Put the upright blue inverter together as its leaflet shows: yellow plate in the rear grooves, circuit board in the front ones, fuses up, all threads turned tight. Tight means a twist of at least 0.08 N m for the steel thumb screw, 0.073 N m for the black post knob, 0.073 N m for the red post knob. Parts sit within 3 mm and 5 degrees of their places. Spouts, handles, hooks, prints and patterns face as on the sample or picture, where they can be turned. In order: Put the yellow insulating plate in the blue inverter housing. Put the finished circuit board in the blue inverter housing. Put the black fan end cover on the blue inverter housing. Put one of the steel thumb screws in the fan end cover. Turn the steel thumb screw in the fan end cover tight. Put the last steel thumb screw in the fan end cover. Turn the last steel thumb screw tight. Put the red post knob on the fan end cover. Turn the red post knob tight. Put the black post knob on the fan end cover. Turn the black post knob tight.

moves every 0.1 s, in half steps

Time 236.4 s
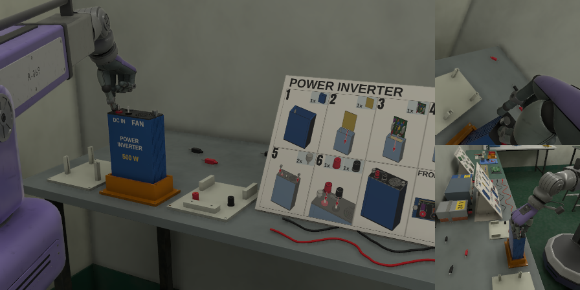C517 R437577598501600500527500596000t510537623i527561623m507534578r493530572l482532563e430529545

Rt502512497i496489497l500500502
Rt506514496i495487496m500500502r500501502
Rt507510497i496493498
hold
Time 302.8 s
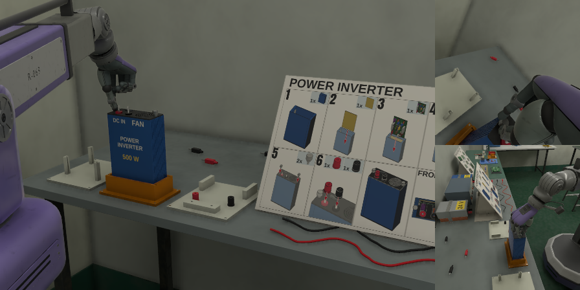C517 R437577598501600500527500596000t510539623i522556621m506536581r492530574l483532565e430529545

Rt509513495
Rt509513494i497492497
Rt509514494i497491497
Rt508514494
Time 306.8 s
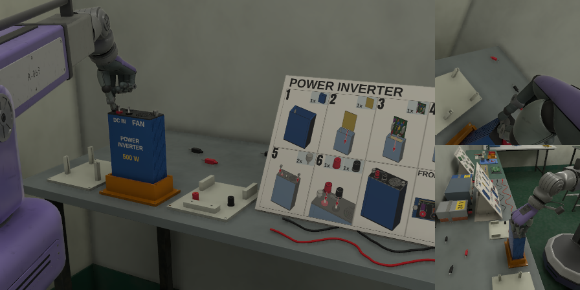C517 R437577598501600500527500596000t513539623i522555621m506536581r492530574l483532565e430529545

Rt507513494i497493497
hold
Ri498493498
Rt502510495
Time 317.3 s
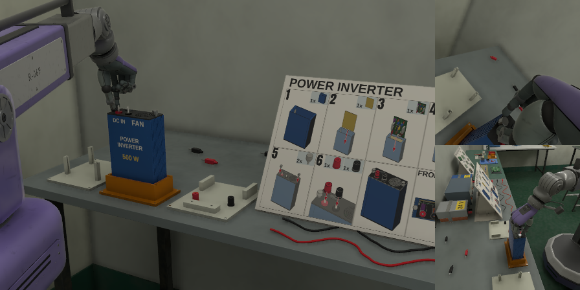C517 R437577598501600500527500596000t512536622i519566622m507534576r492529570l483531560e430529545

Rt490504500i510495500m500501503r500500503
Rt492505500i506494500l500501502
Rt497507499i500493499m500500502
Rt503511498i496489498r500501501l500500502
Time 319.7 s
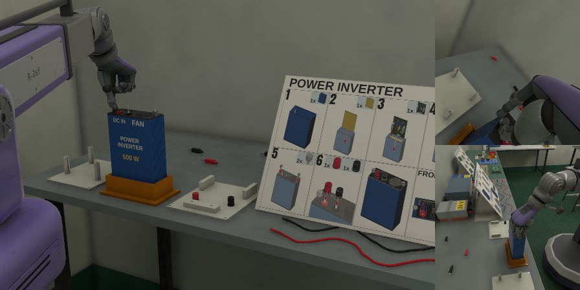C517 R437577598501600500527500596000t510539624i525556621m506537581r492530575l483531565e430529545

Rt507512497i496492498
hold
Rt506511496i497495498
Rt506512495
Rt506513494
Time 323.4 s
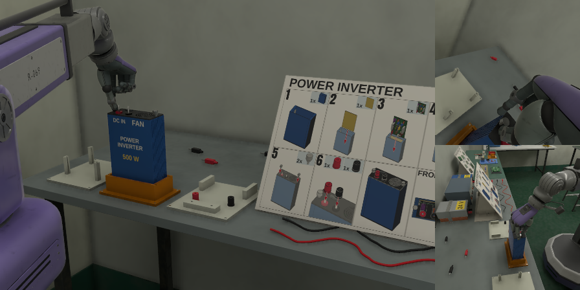C517 R437577598501600500527500596000t509538623i527561623m506536581r492530575l483531565e430529545

Rt501511498i497490498
Rt505515496i495488496
Rt507511497i496493498
hold
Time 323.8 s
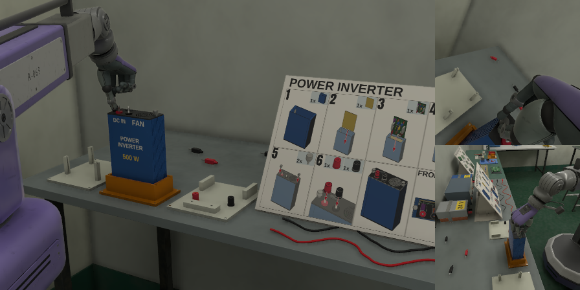C517 R437577598501600500527500596000t512540624i523556621m506537581r492530575l483531565e430529545

Rt506511496i497494498
Rt506512495
Ri497493497
Rt506513494
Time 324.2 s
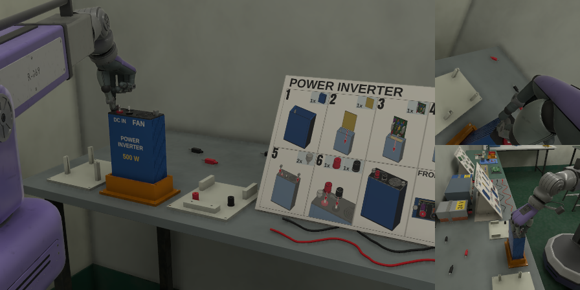C517 R436577598501600500526500596000t516541623i520556621m506536581r492530575l483531565e430529545

Rt505513494i497492497
Rt503512494
hold
Rt498495501i499507502
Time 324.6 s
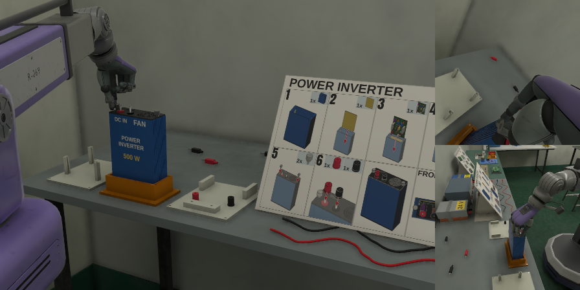C517 R436577598501600500527500596000t518544621i517555620m506535581r492530575l483531565e430529545

Rt498492501i498511502
Rt498491501i498511502
Rt495494500i501506500
Rt491499500i506501500
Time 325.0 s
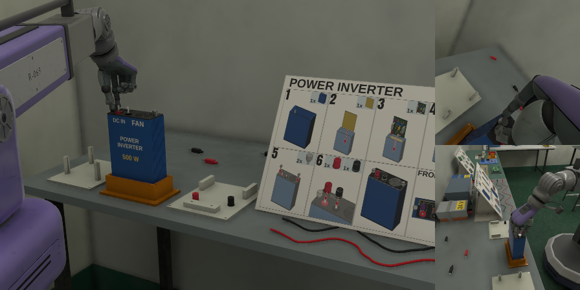C517 R437577598501600500527500596001t515535622i517566623m506535581r492530575l483531565e431529545

Rt489504500i510497500
Rt490506500i510495500
Rt493507499i505494499
Rt499510498i499491498
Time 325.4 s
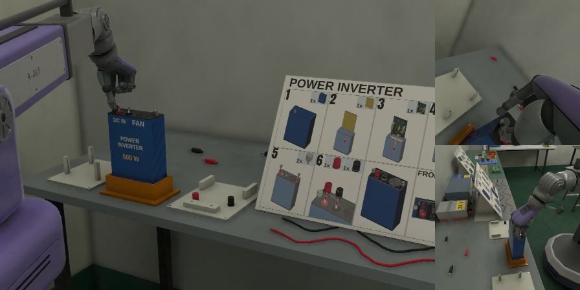C517 R436577598501600500527500596000t509538623i527560622m506536581r492530575l483531565e430529545

Rt504514496i495488497
Rt506515496i495488497
Rt507511497i497494498
Ri497495498
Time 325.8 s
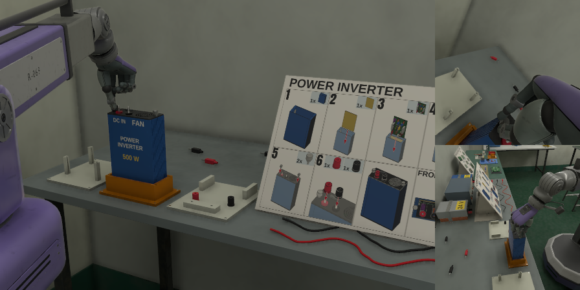C517 R437577598501600500527500596000t512539624i523555621m506536581r492530575l483531565e430529545

Rt506512495i497495498
Rt506513495i497494498
Rt506513494i497493497
Rt505512494
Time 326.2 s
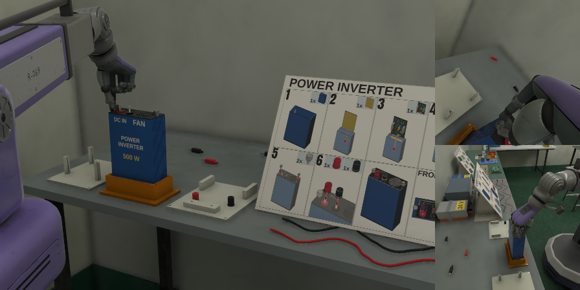C517 R436577598501600500527500596000t518543622i519555621m506536581r492530575l483531565e430529545

Ri498493497
hold
Ri500494498
Rt497494501i498509502
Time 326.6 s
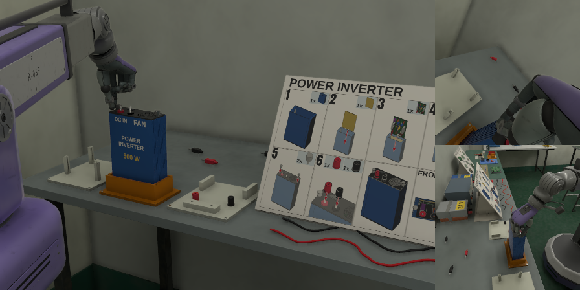C517 R437577598501600500527500596000t519544621i517555620m506535581r492530575l483531565e430529545

Rt498491501i498512502
Rt497491501i499511502
Rt493496500i504505500
Rt489501500i509499500
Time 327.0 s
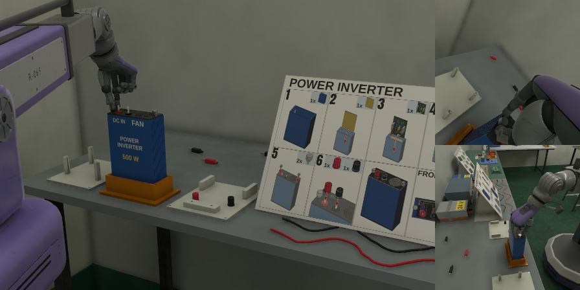C517 R437577598501600500527500596001t513535622i518566622m506535581r492530575l483531565e431529545

Rt488505500i510496500
Rt492506500i507494500
Rt496509499i501492499
Rt502513497i496489498
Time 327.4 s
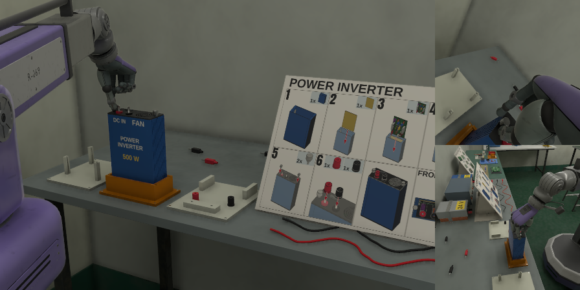C517 R437577598501600500527500596000t510538624i526558622m506536581r492530575l483531565e430529545

Rt506515495i495488496
Rt507511497i497494498
Ri497495498
Rt506511496i497494498
Rt506512495
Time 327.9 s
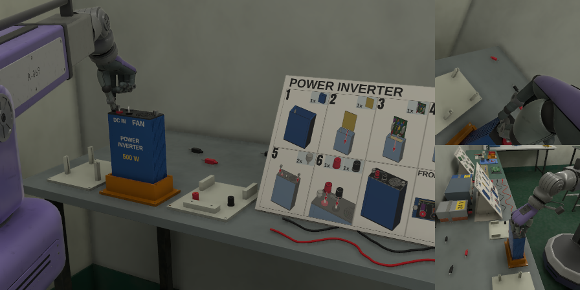C517 R437577598501600500527500596000t513540623i522557621m506536581r492530575l483531565e430529545

Rt506512494i497493497
Rt506512494i497492497
Ri497492497
Rt501509495
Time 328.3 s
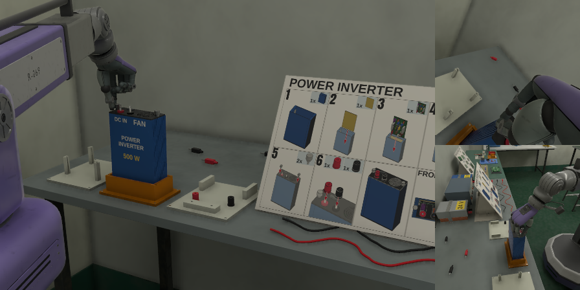C517 R437577598501600500527500596000t519544621i517555620m506535581r492530575l483531565e430529545

Ri500493498
Rt498495501i499508502
Rt498492501i498511502
Rt498492501i498511501
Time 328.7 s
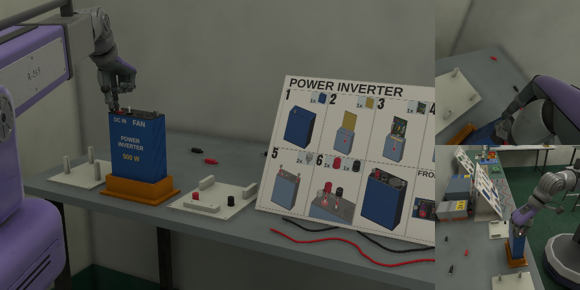C517 R437577598501600500527500596000t518538622i516563622m506535581r492530575l483531565e430529545

Rt494495500i502506500
Rt490500500i507501500
Rt488503500i510497500
Rt490505500i509495500
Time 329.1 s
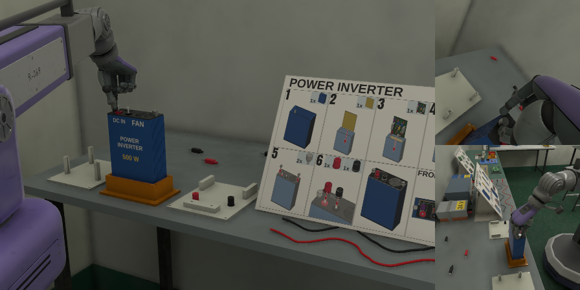C517 R437577598501600500527500596000t510538622i524564622m506535581r492530575l483531565e430529545

Rt495506500i504493500
Rt501510498i498490498
Rt505514497i494487497
Rt508511498i496492498
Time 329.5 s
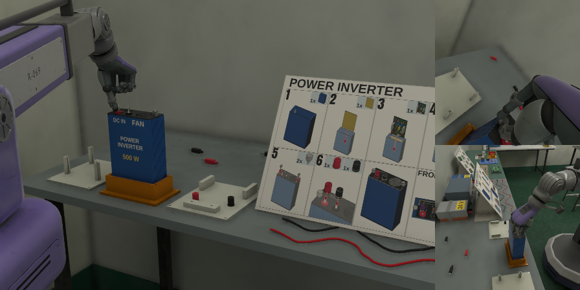C517 R437577598501600500527500596000t510540623i523556621m506537581r492530575l483531565e430529545

Rt507511497i497494498
hold
Rt506512495i497494498
Rt506512494
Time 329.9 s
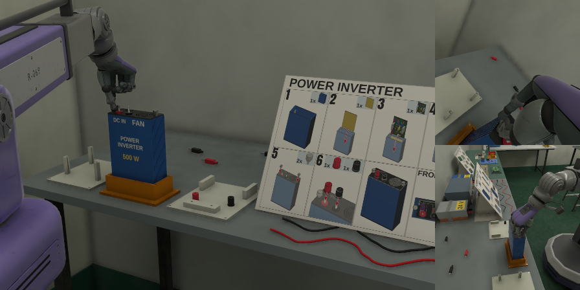C517 R436577598501600500527500596000t513540623i521557622m506536581r492530575l483531565e430529545

Rt506513494i497492497
Rt504512494i497492497
hold
Rt501510495
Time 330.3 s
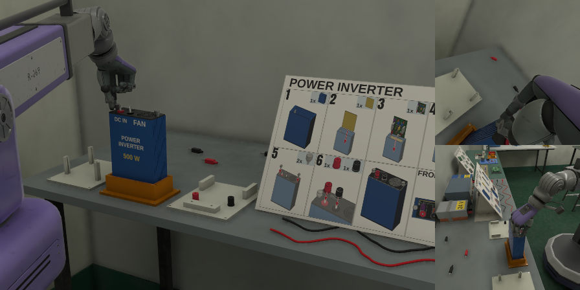C517 R436577598501600500527500596000t518544621i517555621m506535581r492530575l483531565e430529545

Rt498496501i498507502
Rt498493501i498510502
Rt498491501i498511501
Rt496493500i500506500
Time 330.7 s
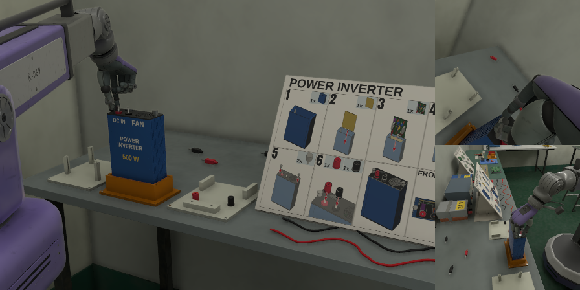C517 R437577598501600500527500596000t517536622i515565623m506535581r492530575l483531565e430529545

Rt492498500i505502500
Rt489503500i510498500
Rt489506500i510495500
Rt492507499i506494499
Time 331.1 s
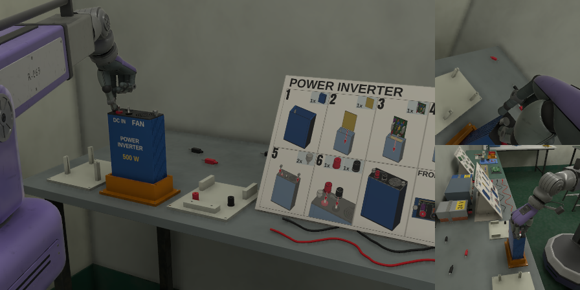C517 R437577598501600500527500596000t509537623i526562623m506536581r492530575l483531565e430529545

Rt498509498i500492498
Rt503513497i495489497
Rt506515496i495488497
Rt507511497i497494499
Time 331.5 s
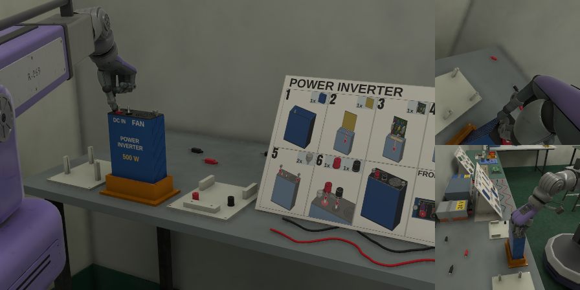C517 R437577598501600500527500596000t511540623i523556621m506537581r492530575l483531565e430529545

hold
Rt506511496i497494498
Rt506512495
Rt506513494i497493497
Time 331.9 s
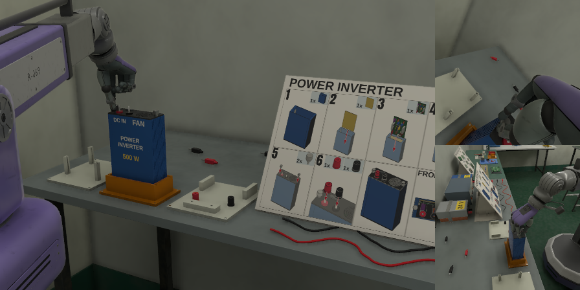C517 R436577598501600500527500596000t515541623i521556621m506536581r492530575l483531565e430529545

Rt506513494i497492497
hold
Rt502510495
hold
Rt498494501i498508502
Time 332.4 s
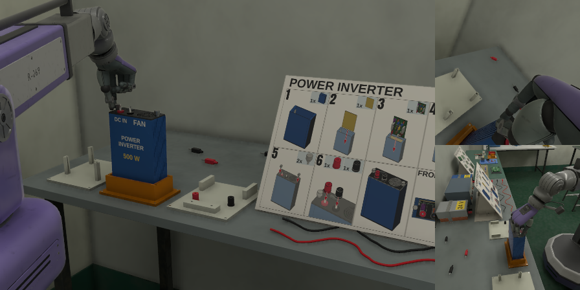C517 R437577598501600500527500596000t519544621i518555621m506535581r492530575l483531565e430529545

Rt497491501i497512502
Ri498511501
Rt494495500i503505500
Rt490501500i508499500
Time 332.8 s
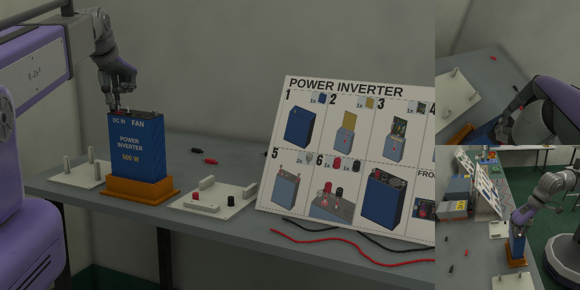C517 R437577598501600500527500596000t515535622i517566622m506535581r492530575l483531565e431529545

Rt488504500i510496500
Rt491506500i508494500
Rt495508499i502493499
Rt501512498i497490498
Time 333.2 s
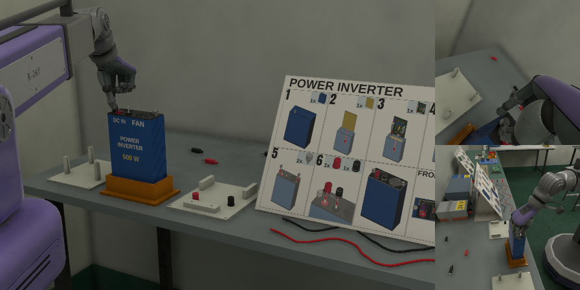C517 R437577598501600500527500596000t509538623i527560622m506536581r492530575l483531565e430529545

Rt505515496i495488497
Rt507511497i496493498
Rt506511496
Ri497495498
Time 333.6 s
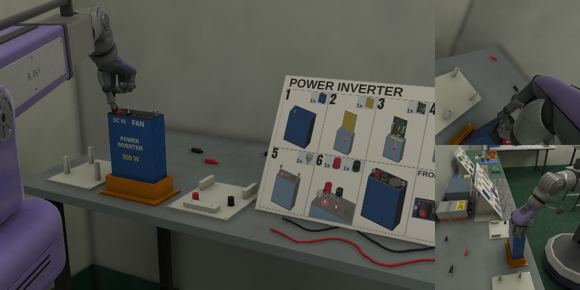C517 R437577598501600500527500596000t512539624i523555621m506537581r492530575l483531565e430529545

Rt506512495
Rt506512494i497493497
Rt506513494
Rt505512494i498492497
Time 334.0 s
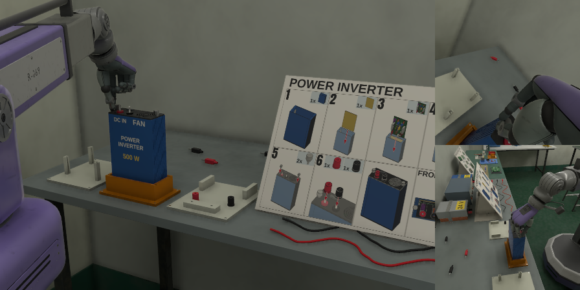C517 R436577598501600500527500596000t517542622i520556621m506536581r492530575l483531565e430529545

Rt503511495i498493498
hold
Rt498495501i498507502
Rt497492501i498510501
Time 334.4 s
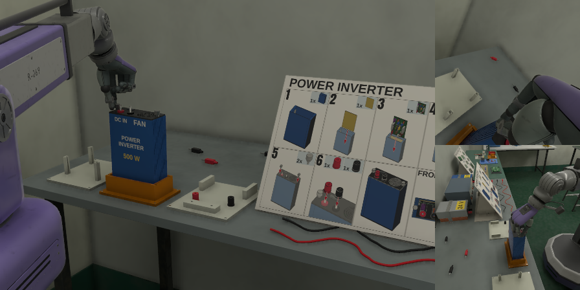C517 R437577598501600500527500596000t518543621i517556621m506535581r492530575l483531565e430529545

Rt498491501i498511501
Rt495494500i501506500
Rt491499500i506501500
Rt489503500i510497500
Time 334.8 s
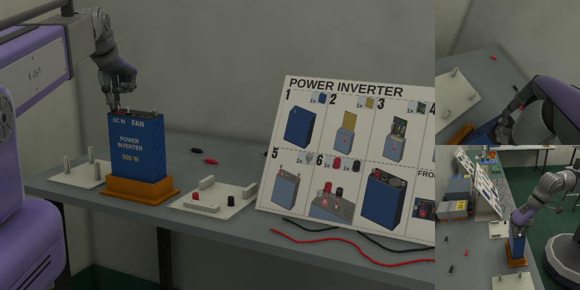C517 R437577598501600500527500596001t513535622i518566622m506535581r492530575l483531565e431529545

Rt490506500i510495500
Rt493507499i505494499
Rt499510498i499491498
Rt504514497i495488497
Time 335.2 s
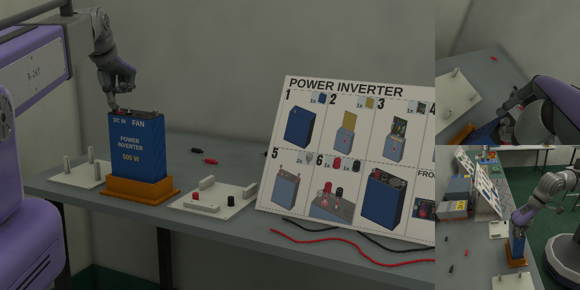C517 R437577598501600500527500596000t509539623i526558622m506536581r492530575l483531565e430529545

Rt506515496i495489497
Rt507511497i497495498
Rt506511496i497495498
Rt506512495i497495498
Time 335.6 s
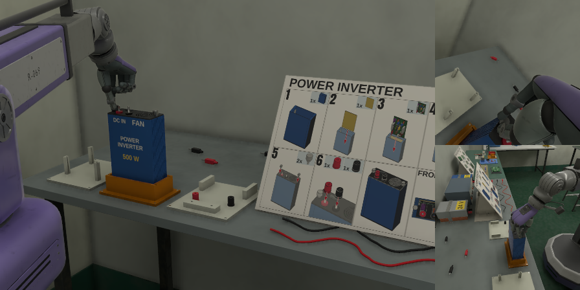C517 R437577598501600500527500596000t513540624i523556621m506537581r492530575l483531565e430529545

Rt506512495
Rt506512494i497493497
hold
Rt503510495i498493498
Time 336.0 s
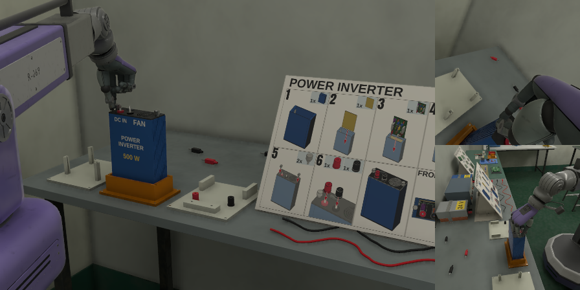C517 R437577598501600500527500596000t518544621i519555621m506536581r492530575l483531565e430529545

hold
hold
Rt497493501i498509501
Rt498491501i498512502
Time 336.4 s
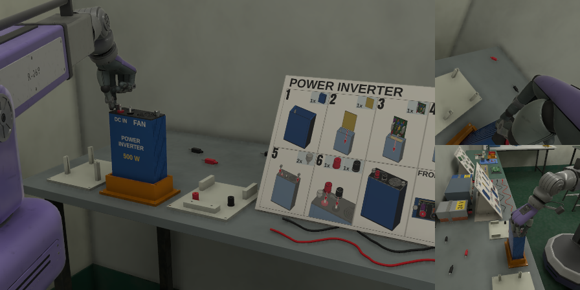C517 R437577598501600500527500596000t518543621i517556621m506535581r492530575l483531565e430529545

Rt497492501i499511501
Rt493496500i504504500
Rt489502500i508499500
Rt488505500i510496499
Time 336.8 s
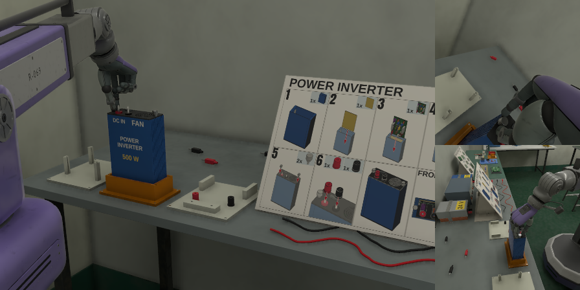C517 R437577598501600500527500596000t512535622i520565623m506535581r492530575l483531565e431529545

Rt491506499i507495499
Rt496508499i501493499
Rt502512497i496489498
Rt506515496i495487497
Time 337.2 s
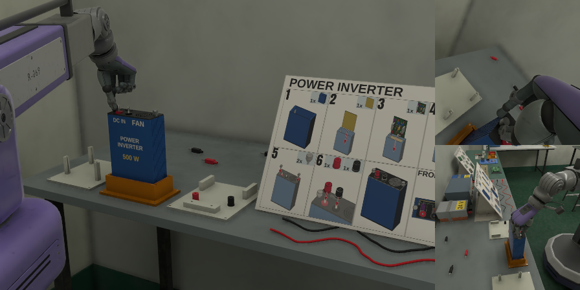C517 R437577598501600500527500596000t510539623i525557621m506536581r492530575l483531565e430529545

Rt507511497i497493498
hold
Rt506512496i497495498
Rt506512495i497494498
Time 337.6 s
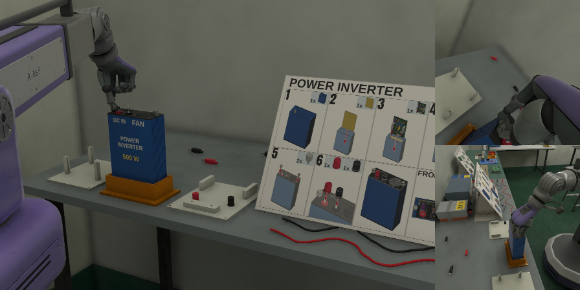C517 R437577598501600500527500596000t512539624i522556621m506536581r492530575l483531565e430529545

Rt507513494i497494497
Ri497493498
Rt505513494
hold
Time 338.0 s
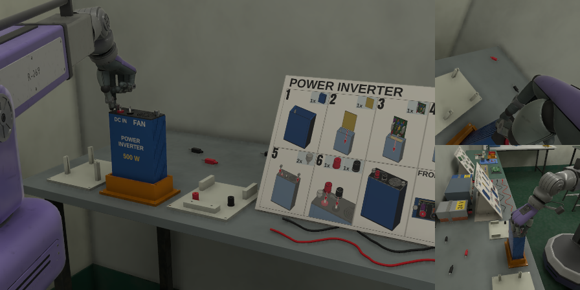C517 R437577598501600500527500596000t519544621i518555621m506535581r492530575l483531565e430529545

Rt501510495
Rt497495500i497508501
Rt497492501i497511502
Rt498492501i498511501
Rt495495501i502506500
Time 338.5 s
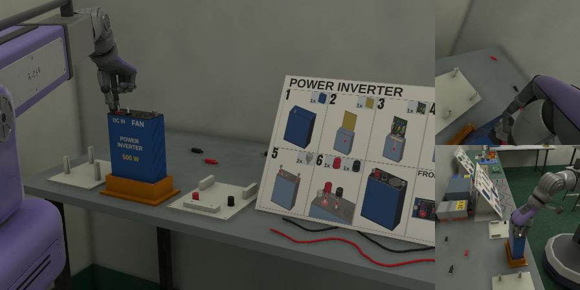C517 R437577598501600500527500596000t517537622i515565623m506535581r492530575l483531565e431529545

Rt491500500i507500500
Rt488504500i510497499
Rt490505500i509495500
Rt494507499i504494499
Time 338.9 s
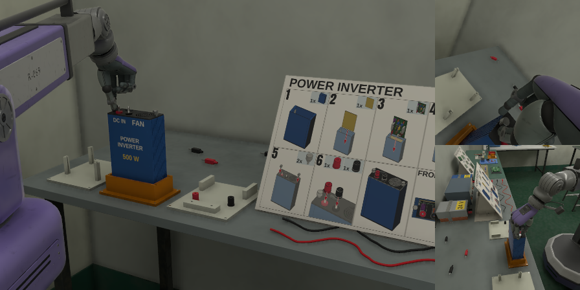C517 R437577598501600500527500596000t510537623i526563622m506536581r492530575l483531565e430529545

Rt500511497i498490498
Rt505515496i495487497
Rt507512497i495492498
hold
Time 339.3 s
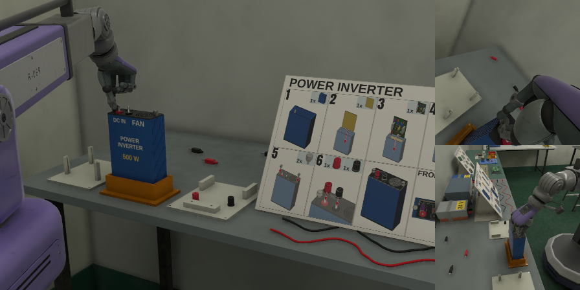C517 R437577598501600500527500596000t512540624i524556621m506537581r492530575l483531565e430529545

Rt506511496
Rt506512495i498494498
Ri497494498
Rt506513494i497493497
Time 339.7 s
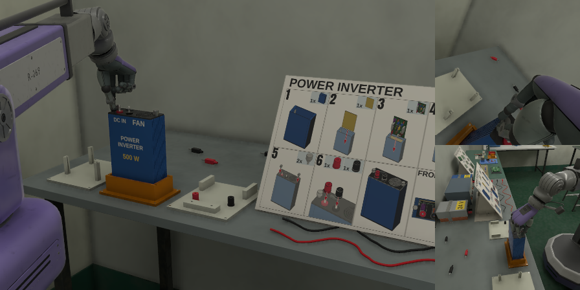C517 R436577598501600500527500596000t516541623i521556621m506536581r492530575l483531565e430529545

Ri497493497
Rt502511495
hold
Rt499509495
